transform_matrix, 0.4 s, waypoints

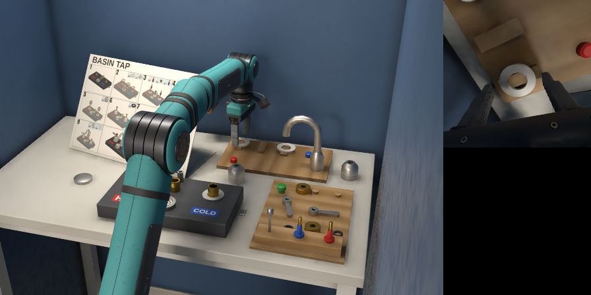R 941 -43 44, 0 0 -100, -99 14 0, 72. Camera -547 -460 837, 84 27 -47, 31 -95 0
matrix: -0.144 -0.990 0.002 0.941 -0.990 0.144 -0.003 -0.043 0.002 -0.003 -1.000 0.044; gripper: 0.072

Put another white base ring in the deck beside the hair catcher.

matrix: -0.144 -0.990 0.002 0.941 -0.990 0.144 -0.003 -0.043 0.002 -0.002 -1.000 0.034
